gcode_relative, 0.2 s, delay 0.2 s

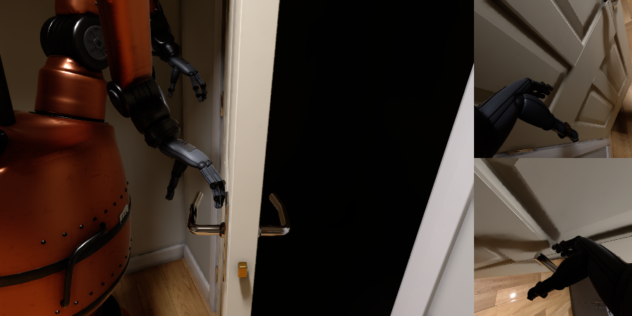R 352 56 1026, 10 -18 -98, 99 8 9, 81, tips 13 -11 103, 18 86 105, 3 89 106, -11 90 103. L 149 430 1119, 0 -1 -100, -100 0 0, 81, tips 13 10 103, 18 -89 104, 3 -89 105, -11 -90 102. Camera 567 -412 1328, -26 88 -39, 95 30 5

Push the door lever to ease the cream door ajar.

T1 G91 G1 X-19.1 Y-0.7 Z23.8
